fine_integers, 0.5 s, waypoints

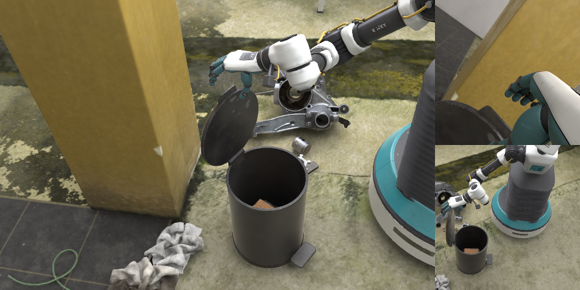R 537 -516 634, 16 -35 -92, 39 -84 38, 73, tips 15 2 125, 21 90 126, 4 91 126, -13 92 122, -27 88 109. Camera 1152 204 1441, -41 -54 -74, -73 68 -9
53749,-51555,63410,26892,5981,1148,7297,1476,238,12489,2114,8985,12558,417,9085,12554,-1275,9159,12196,-2734,8839,10940

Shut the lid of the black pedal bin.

53915,-50688,59577,27274,6887,1235,5141,1472,1070,12389,2112,7871,12561,418,7888,12560,-1273,7738,12199,-2734,7939,10940
